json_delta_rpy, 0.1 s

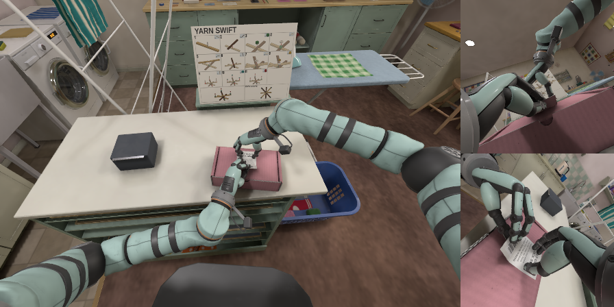R 490 -27 72, 0 0 -100, 15 99 0, 29, tips 13 18 105, 18 60 105, 3 60 105. L 435 -25 80, 75 -47 -47, -56 -7 -82, 0, tips 13 -34 103, 18 -42 105, 4 -43 105. Base. Camera 110 5 552, 62 4 -78, 6 -100 0

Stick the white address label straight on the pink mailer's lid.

{"left": {"thumb": {"thumb_x": -1.0, "thumb_y": 4.1, "thumb_z": 1.0}, "index": {"index_x": 0.0, "index_y": -3.0, "index_z": 1.0}, "middle": {"middle_x": 0.0, "middle_y": -2.0, "middle_z": 0.0}}}
